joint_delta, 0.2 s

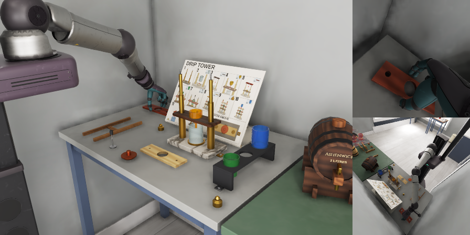R joints -16 109 68 32 58 -42 -109, 695 348 20, 0 -1 -100, 100 7 0, 65, tips 15 6 125, 23 85 125, 6 87 126, -10 40 66, -21 39 59. Torso joints 859. Base. Camera -166 -886 526, 58 73 -36, 77 -64 -4

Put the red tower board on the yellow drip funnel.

R492509500482502509496493t500503500i500495500m500495500r500500500l500500500
